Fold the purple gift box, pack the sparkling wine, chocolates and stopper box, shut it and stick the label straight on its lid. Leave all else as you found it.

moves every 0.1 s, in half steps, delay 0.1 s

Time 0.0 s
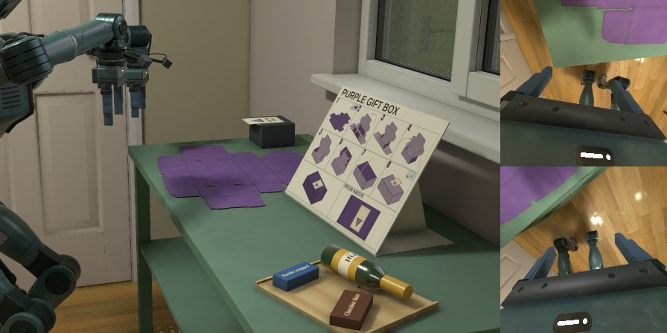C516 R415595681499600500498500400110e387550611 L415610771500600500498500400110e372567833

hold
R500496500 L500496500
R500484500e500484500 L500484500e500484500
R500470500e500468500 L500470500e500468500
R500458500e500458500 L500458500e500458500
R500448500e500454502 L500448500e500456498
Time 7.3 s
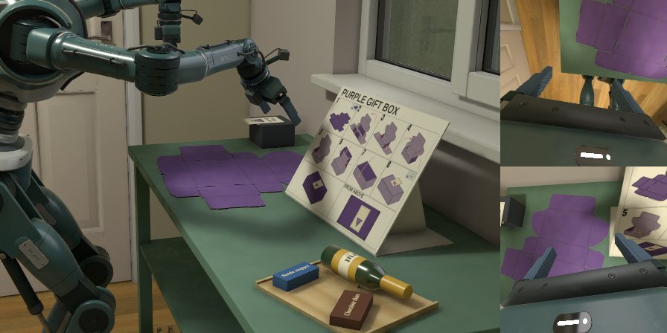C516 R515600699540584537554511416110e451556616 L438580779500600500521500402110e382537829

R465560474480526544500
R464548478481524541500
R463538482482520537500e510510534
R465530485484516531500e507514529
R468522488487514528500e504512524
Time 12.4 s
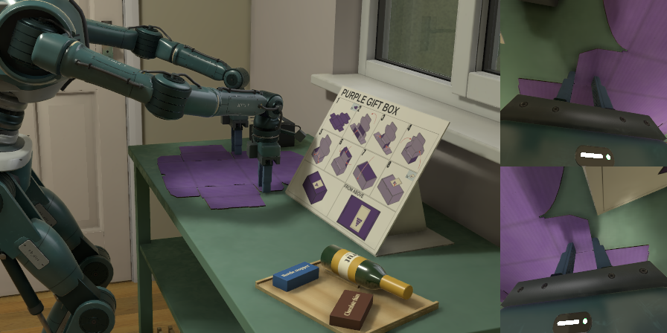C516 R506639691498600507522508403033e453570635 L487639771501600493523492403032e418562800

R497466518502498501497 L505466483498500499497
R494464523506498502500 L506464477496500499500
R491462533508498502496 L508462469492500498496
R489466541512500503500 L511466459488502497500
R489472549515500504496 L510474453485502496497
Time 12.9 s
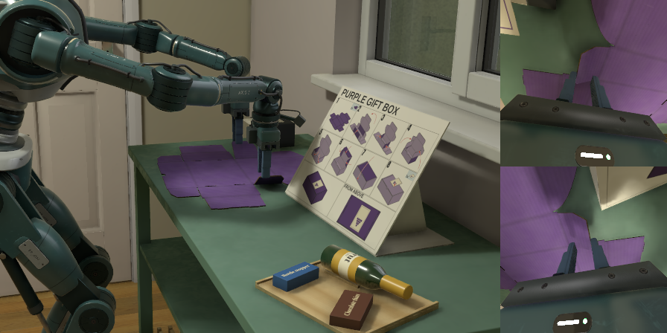C516 R505629694498600509522510403028e455566635 L488629767502600491523491403028e418558800

R488482553519498505500 L512482445481500495500
R487494557519498505497 L512494445480500497496
R488506555519500505500 L512506445480502497500
R488518553519500505497 L512518447480502497497
R489530549519500505500 L512530454480500497500
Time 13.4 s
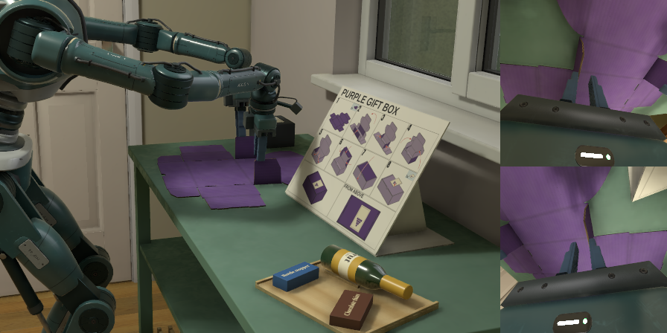C516 R502624708494597525522526406018e454568639 L491624754506597475522475406018e420560797

R491540541519500505500 L511540459482498497500
R493548535515500504500 L507546465483500495500e501530488
R491540533514498502500 L507540467485500494500
R494538523512500501500 L506538477490500497500
R496530514 L504530486494500498500
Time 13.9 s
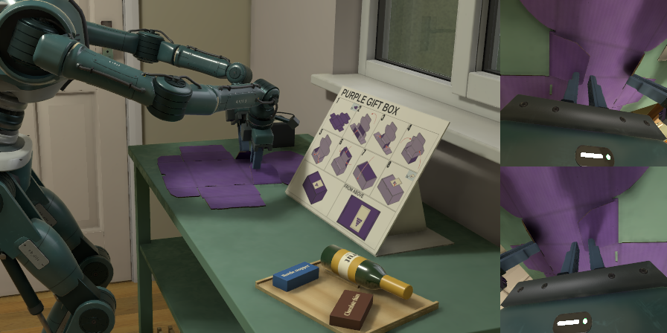C516 R499634718491592539521540411018e452576643 L493634744509592461521460411018e420568793

R499494504500500500500e504490501 L501494496500500500500
R497458495494500498500 L495460505504500501503
R483438477490500497500 L474438512510500503500
R461442459486500496505 L447440519514500504500
R439460441485500496500 L419458524515500504500
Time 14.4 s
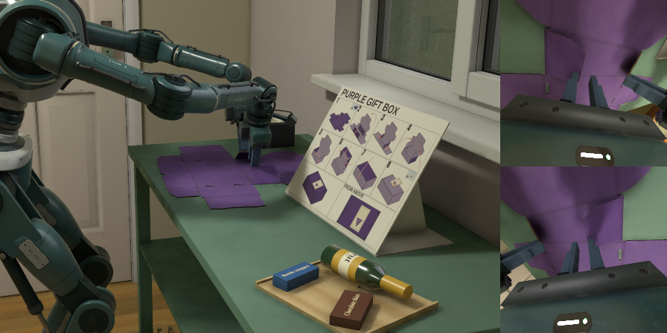C516 R497627716492593536521537409018e453571636 L490627744508593464521463409021e418563800

R424484428482500497505 L400484528517500505505e453470568
R419504421484500498500 L392502532517500505500e448478565
R421514422484500498503e476494419 L394514534515500506503e448484557
R422522418484500498500e472492425 L393522538515500506500
R426524419484500498500 L397524539515500506503
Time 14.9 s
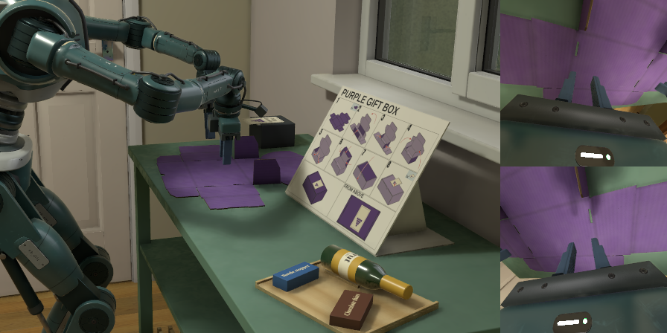C516 R476625696496598521522522405030e447569613 L463625753505598479523479405029e404557816

R426530419484500498500 L397528539515500506500
R430534426486500498500 L404534535513502505500
R447540449490500499500 L428540523510502503500
R464544470492500500503 L454544511506500502500
R485528488 L481528503
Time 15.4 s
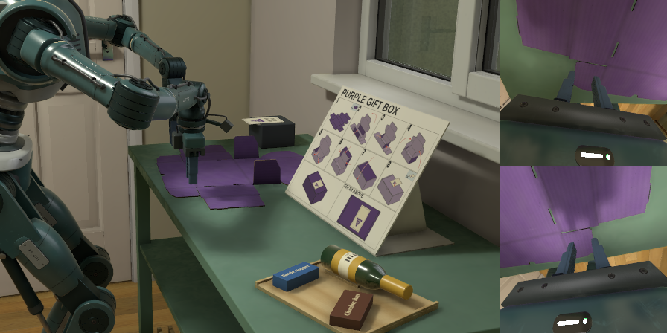C516 R459634678498600510522510403030e439571601 L440634762503600491522491403032e392559824

R497510497 L494510500501500502500
hold
hold
hold
hold
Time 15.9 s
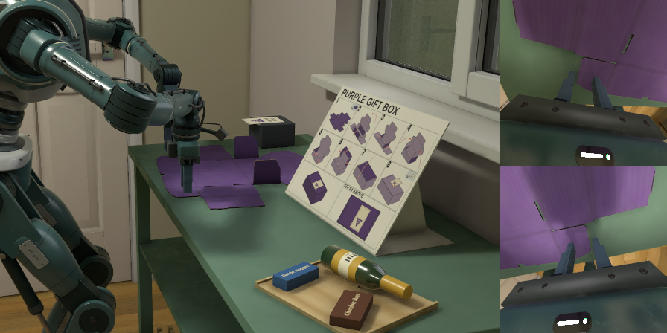C516 R458637677498600508522509403033e439571601 L438636762502600492523492403032e392560824

R498512499 L501512498
R494524498 L499524498499500498500
R496526499500502500500 L496526499
R499520502 L498520499
R498510506 L502512494
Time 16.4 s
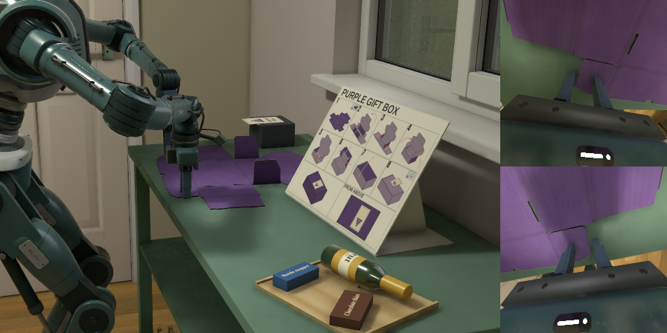C516 R458641677498600508521508403033e438573601 L438641762503600491523491403032e392562823

R496508509 L503506490
R496506514 L504504486
R496506515 L505504483
R497500510 L504498486
R497492505 L503490488496500499500
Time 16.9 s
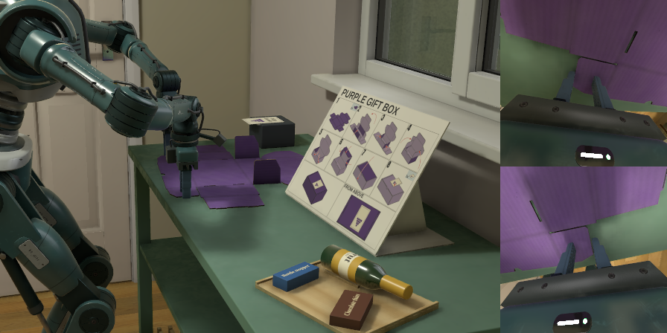C516 R457641679498600508521508403033e439574603 L438641760502600493523492403033e394562822

R498484506 L503482490
R498476508 L504474491e504484501
R496472514 L505470487
R495466517504500501497 L506466483496500499497
R494464523 L507464475
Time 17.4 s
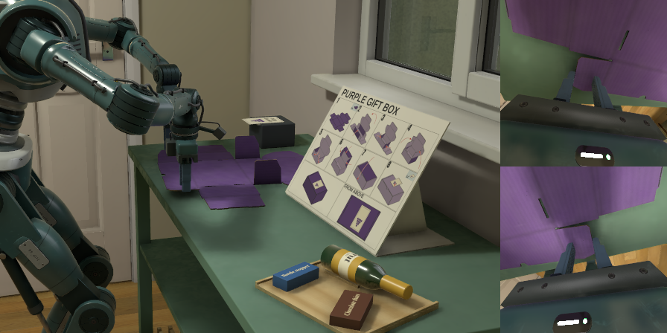C516 R457635680498600507521507403034e440572603 L439634759502600493523492403032e395559822

R492464529508498502500 L508462469492500498495
R490466539512498501500e510490509 L510466461488500497500
R488470546516500502500 L512472454485500496496
R486480552519500505491 L514480448481502495500
R488492555521498506490 L514492446479502494496
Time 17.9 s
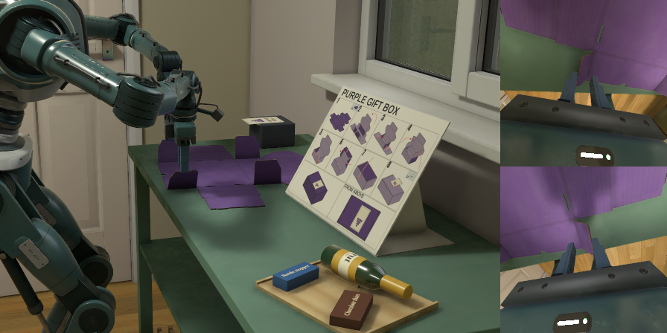C516 R455625689497599516521516404024e443569606 L440624750504599484523484404025e397557821

R487508557521498506500 L514506446479500494500
R488520553521500506497 L514516448479500494497
R489532549521500506500 L515528452480500497500
R491540541519500505500 L513538458482500497500e507526489
R492542537517500505500 L510542461483500495500e504524491
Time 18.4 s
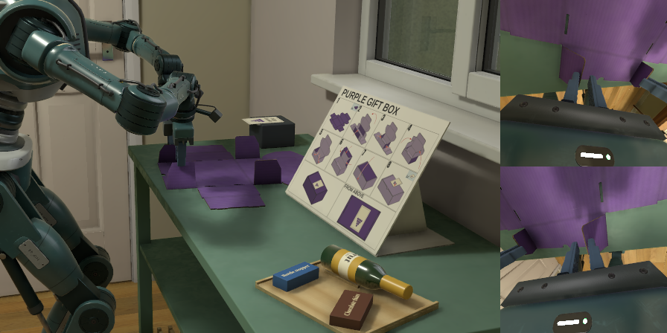C516 R452629702492594533520534408018e443576609 L444628737507594467522466409018e400563818

R491540533514500502500 L506540469485500494500
R494538523510500501500 L504538478488500497500
R496528514506500502500 L504528486494500498500
R499494504500500500500 L501494496500500500500
R505460495496500499505 L503460505506500502505
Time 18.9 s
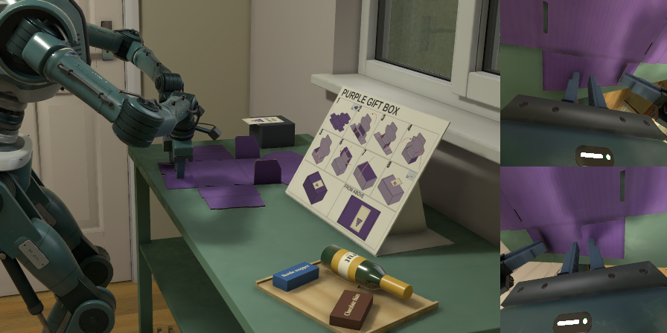C516 R451635707491591540520541411018e441580611 L445635732509591460521459412018e400567816

R528438487490500497500e522460504 L519440523510500501500
R553438481486500496515 L539440541514500502515
R579456473485500496500 L559456561515500504500
R593482460482500497515 L567480575517500505516
R588502438482500497500 L552502592517500505500
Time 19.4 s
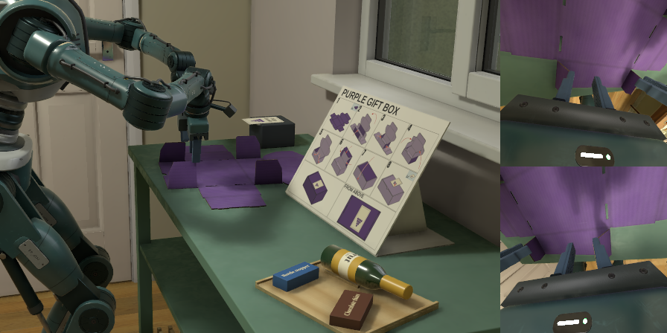C516 R466623701493596529521529407043e447571613 L456622744507596471522470407043e403559817

R575514420485500496519 L530516605515500504518
R562522407485500496500 L512522611515500504500e474490522
R552528402485500496519 L502528610515500504519e472492522
R549532401485500496500 L500530612515500504500e472496520
R543534406485500496514 L497534605515500504514e475498516
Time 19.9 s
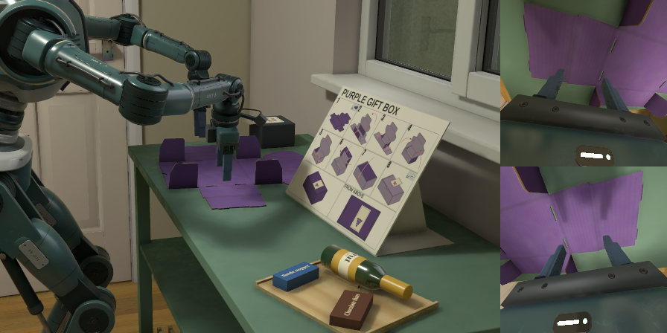C516 R483629676497599515522515404075e443568606 L460628773503599485523485404076e396557822

R531538429486500496500 L496540578514500502500
R518540455488500497500 L498542549512500501500
R507528479 L498528522
hold
hold
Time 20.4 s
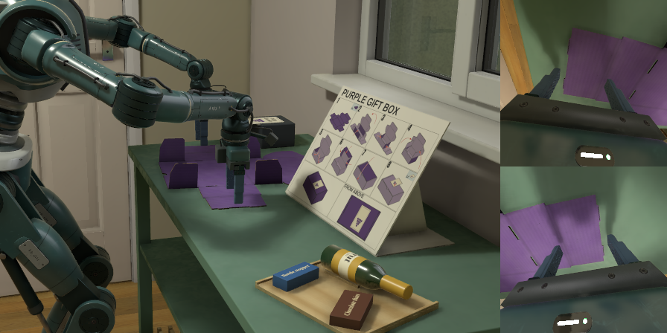C516 R488637665498600507522507403084e442569604 L460636786502600493523493403084e395558823

R498500499 L499500498
R500502500 L501502498
R504512501500502500500 L504512499
R507522504 L508524500501500502500
R507524504 L507526498
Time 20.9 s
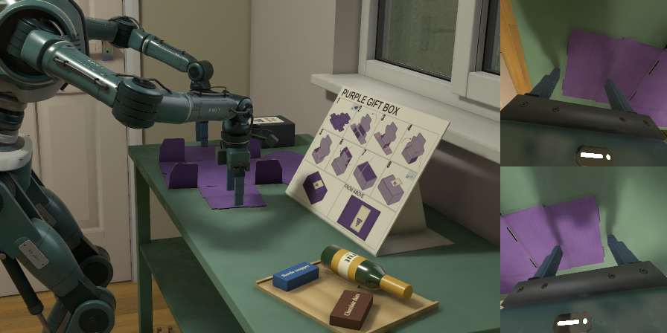C516 R489639666498600507521507403084e442570605 L461639785501600493523493403084e396560821

R503520505 L503520497
R498512508 L502510494
R497508512500500500500 L503506490
R496506515 L504506486
R495504519e505498505 L503504482496502499500
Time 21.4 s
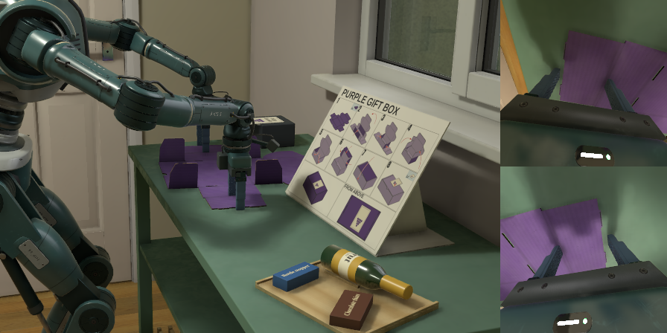C516 R489641667499600505521505402085e443571607 L462641784501600495524495403085e398561820

R496498515 L502496486
R497490512 L501488490
R497480510 L502478492
R497470512 L503472490
R496466515 L504466485
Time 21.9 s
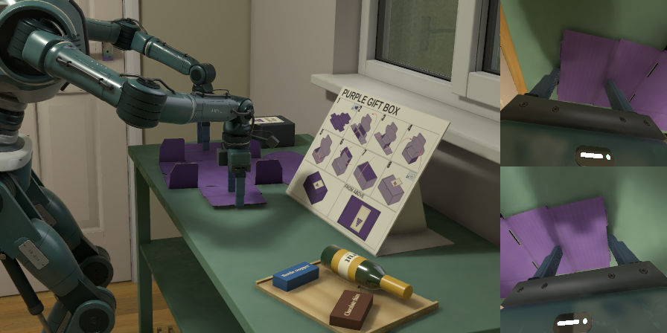C516 R489638668499600506521506402085e444569607 L462637783501600495523495403085e397559821

R495462519 L506462479
R492458529 L508458471
R493458535 L510458463e514480493
R491464543 L511464457
R491472541 L510472461
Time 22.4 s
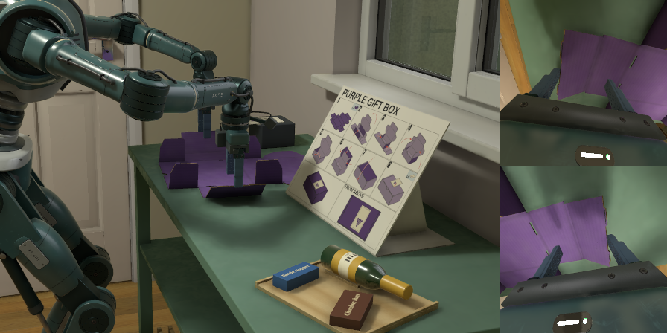C516 R487627674499600505521505402086e446566609 L463626778501600495523495403085e400555820

R497488510 L503488490
R505506472 L493506527
R510534453 L488534546
R510558455 L488556545
R505566472 L493564525
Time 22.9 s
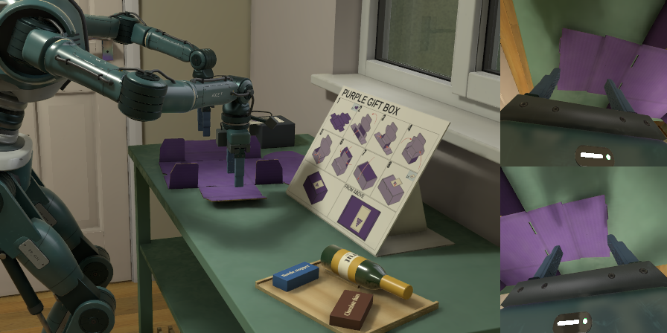C516 R488632668498600507521507403084e443567605 L462631783501600493522493403084e396557822

R502552494 L498554506
R497528510504500501500 L500530492496500499500
R496504514508500502489 L504502486492500498489
R499478512512500501500 L503478488488500497500
R497462512518500503479e494484482 L504462486483500495481e486484513
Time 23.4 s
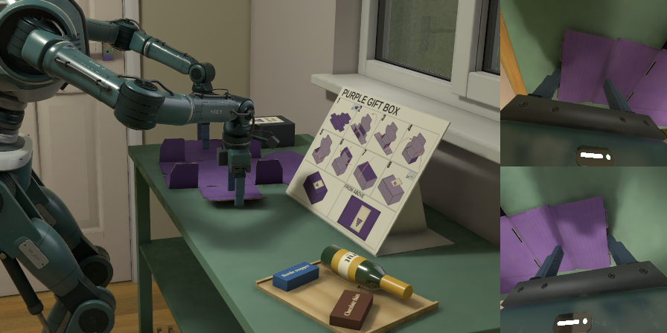C516 R489637668498599511521511403074e442570605 L462637783502599489523489403074e395560822

R494456521522498504500 L506454479477500494500
R492458529523498506480 L508458471475500493480
R494468531519500505500 L508468469481500495500
R494472531514500504482 L509472467488500497482
R491484535498500499500 L509482465502502501500
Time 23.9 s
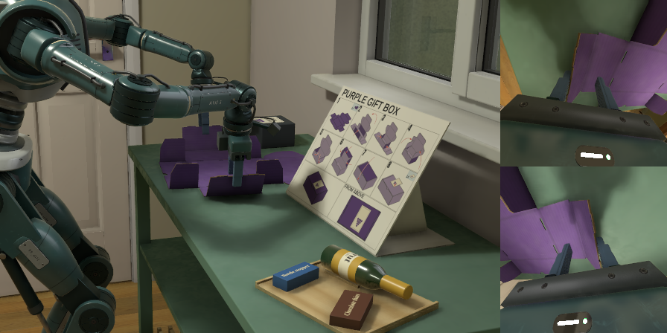C516 R487627673494596527520527406038e441567602 L463626778506596473522473406037e392558824

R492496537485500496485 L510496463515500504485
R494506538477500494500 L510508463523500506500
R494512531475500493486 L508512469525500507486
R498514508477500494500 L502514492523500506500
R504512485480500497484 L495512517519500505484
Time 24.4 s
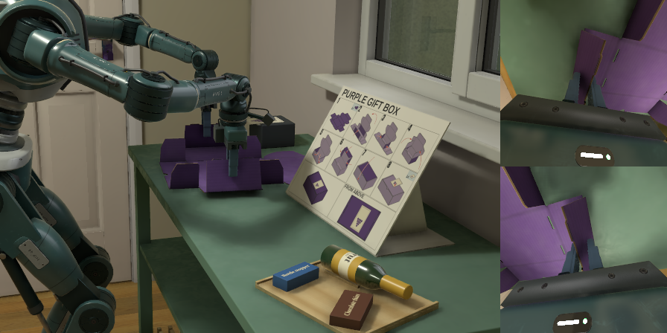C516 R486628680499600507521507403013e447567612 L465628771501600493523493403013e403556817

R506508479488500499500 L494508521512500503500
R504504486494500498500 L496504514506500502500
R500502494 L498502506
L497502505500500500500
hold
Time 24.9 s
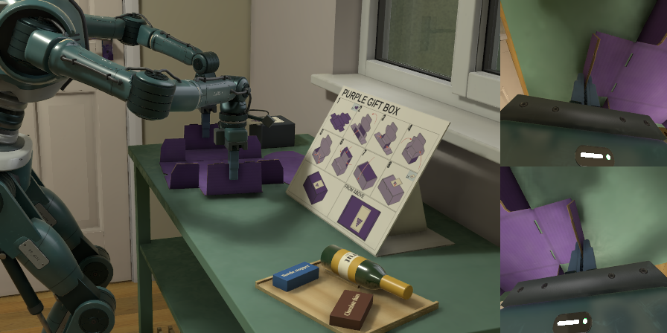C516 R487629676500600500522500402002e447567612 L464629775500600500522500403002e403556817

L499500504
hold
hold
R503490497 L499490504
R503476497 L499476502e502484501
R499460502 L501462498e504474501
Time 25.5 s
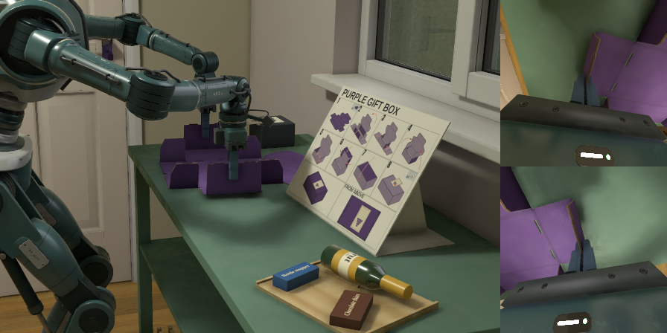C516 R487628676500600501522501402002e447566612 L464627775500600499523499403002e403555818

R497450510e509478504 L503452490
R496446524e514476516 L506446477
R494444538e517474523 L512444464
R491448551 L513448450
R489454559 L515454442
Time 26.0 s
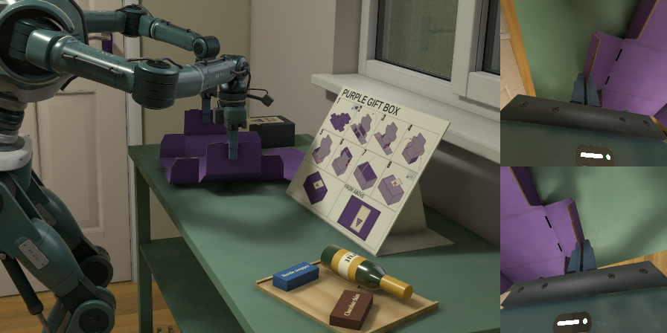C516 R486615682500600499522499402002e451560616 L465614770499600501523501403002e407548815

R487468565 L517466436
R487478559502502501512 L516478440498500499512
R495484526 L507484473
R503486490502500499526 L497486510498500499525
R508488463501500498500 L490486537
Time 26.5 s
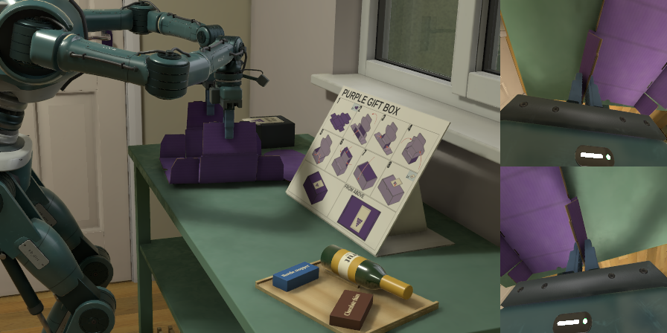C516 R483607693500600500521500402016e454558623 L468607758499600500523500403017e412546810

R509488459500500500515 L486488544500502500514
R503490488 L485494525498516499500
R493494527501500498511 L484498500498528499508
R483506564 L480502489498536501500
R478518583501500496511 L479502486496538501507e495496503
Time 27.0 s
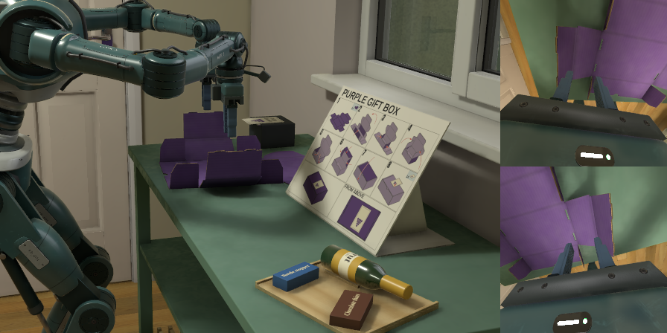C516 R483605692501600500521500402046e454558624 L464605764500600499509499400043e407546814

R477528589502500494500 L479500486496538501500
R477532587502500494508e510510571 L479498486496538501508
R480546575501500496500 L479502486496540501500
R486560560501500496503 L479504486498540501508
R489572543 L481506487498538499500
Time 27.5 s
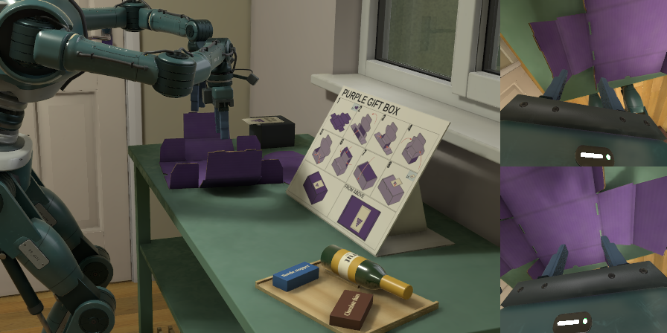C516 R477615714505600500521499402066e456563642 L458605760498600496472495404063e405546816

R492576529500500500503 L481508485496538499507
R494578521 L481510487497538497500
R497578518 L481512487497538497508
R499568512 L483516487497538497500
R498556508 L483518487497538495507
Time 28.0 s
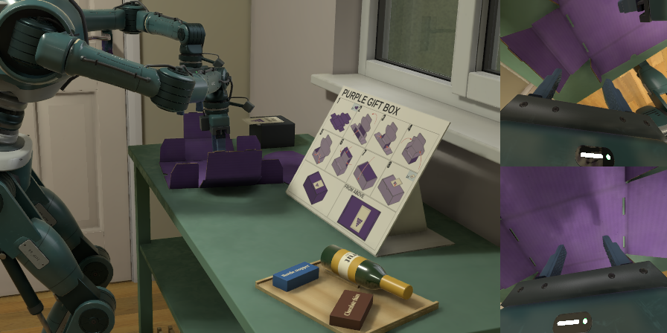C516 R476635721505600500521499402069e453573649 L453608756498600494440494420082e404548817

R499544504e494514507 L483520487497538495500e493504502
R499534502 L483522485497538495507
R500530500500500500503 L485526488498536493500
R501528498498500499503 L487530488498536493507
L488530489497538495500
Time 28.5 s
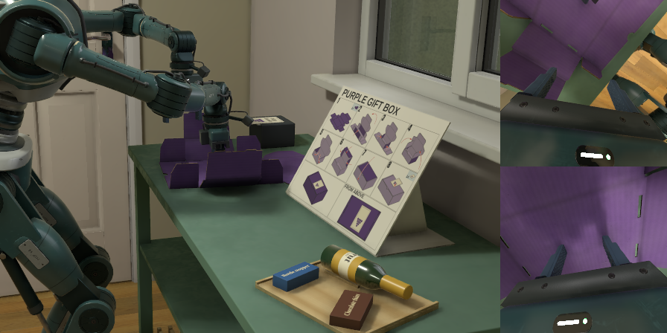C516 R476641722505600502521501402069e453574649 L448614753502600492416497446100e403551818

L488528489497538495507
L487526488498536493500
R500528500 L488524489498534493500
L495516495499520498500
hold
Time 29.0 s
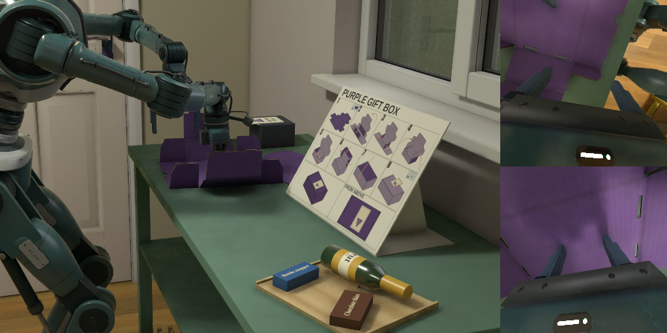C516 R476641722505600502521501402069e453574649 L444620749504599489403502477110e401554818

hold
L502500501
L502504501
L504518501
L503534503
L503552503e501516498
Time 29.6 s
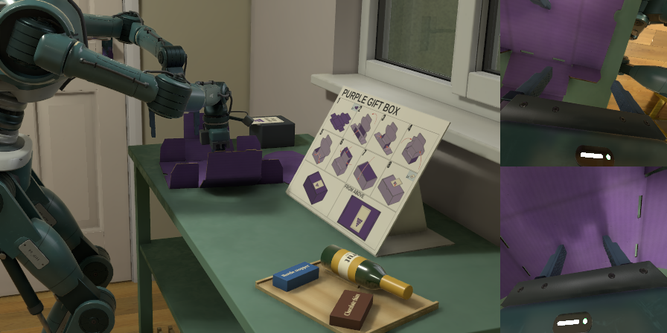C516 R476641722505600502521501402069e453574649 L444624749504599489403501477110e402556818

L505562503498500499500
L511552505
L513532505
L513506505
L513486505
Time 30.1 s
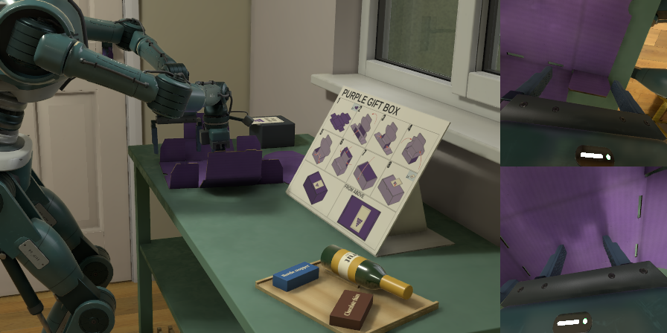C516 R476641722505600502521501402069e453574649 L446634750504599488403502477110e402560817

L517476505501500498500
L517474505
L523470506502500494500
L527470507502500492500
L531472508502500492500
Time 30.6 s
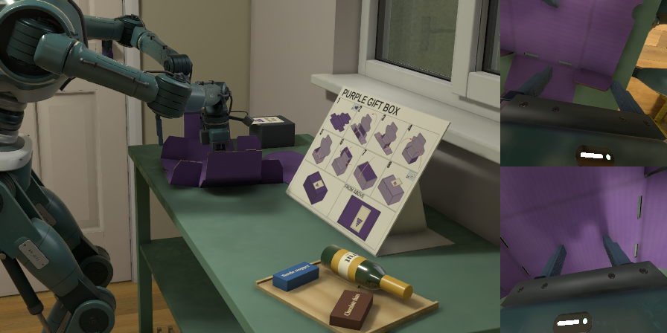C516 R476641722505600502521501402070e453574649 L450626751508599489403505477110e403557817

L536472512502500492500
L544476514503500490500
L548480513503500488500
L552486514503500488500
L554494514503500488500e510492492
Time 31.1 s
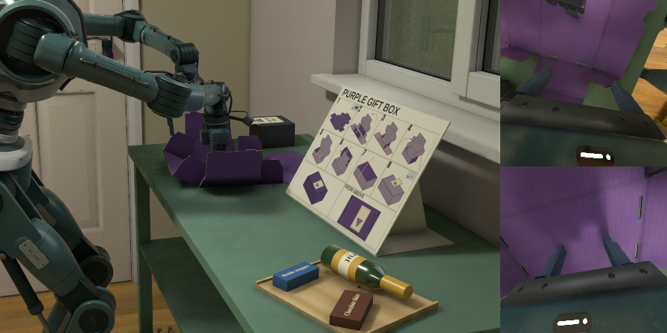C516 R476641722505600502521501402070e453574650 L459619753514599491403511478110e404554816

L554502514503498488500e510494492
L553508512504498486500e508500494
L549516511504500486500e508508492
L545520510503500488500e508506492
L535526509503500490500
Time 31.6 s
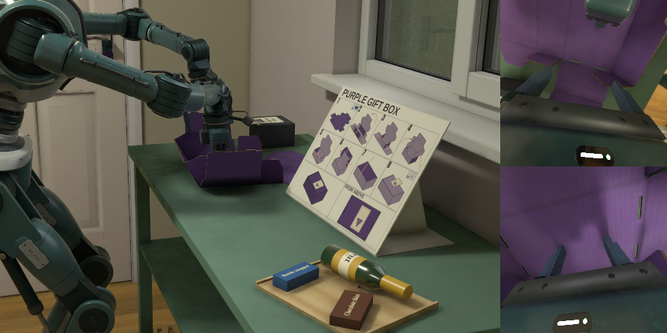C516 R476641722506600502521501402070e453574650 L471617755521597492404519478110e407552814

L529524510
L525512508500500500500
L525496508500498506500
L519492507501500504500
L512496503500500500500
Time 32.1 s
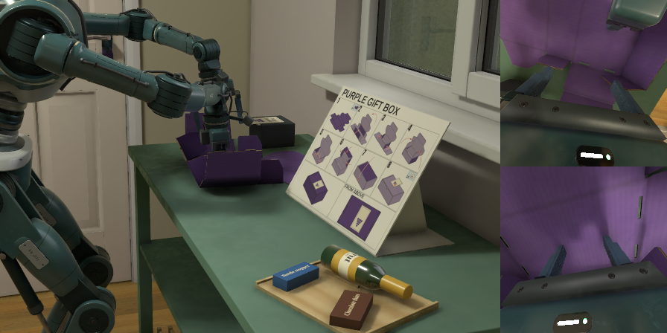C516 R476641722505600502521501402070e453574649 L477616757518598492404516478110e410552811

hold
hold
hold
hold
L501506502
hold
